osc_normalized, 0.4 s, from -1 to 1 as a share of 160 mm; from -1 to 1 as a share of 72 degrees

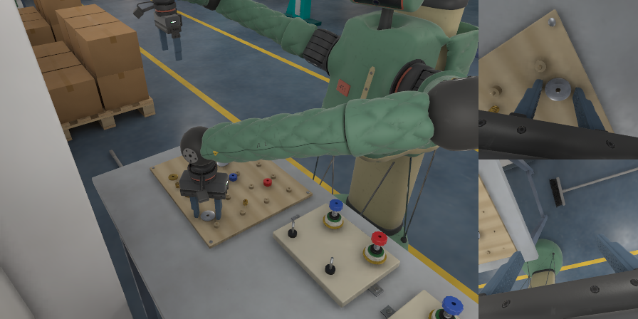R 645 -369 1091, 0 0 -100, 0 -100 0, 110. L 792 141 842, 0 0 -100, 77 -64 0, 47. Camera 1048 765 1497, -40 -70 -59, -86 52 -3

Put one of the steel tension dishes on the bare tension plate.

[0.000, -0.001, 0.000, 0.000, 0.000, 0.000, -1.00, 0.003, 0.004, -0.002, 0.000, 0.000, 0.000, 0.42]
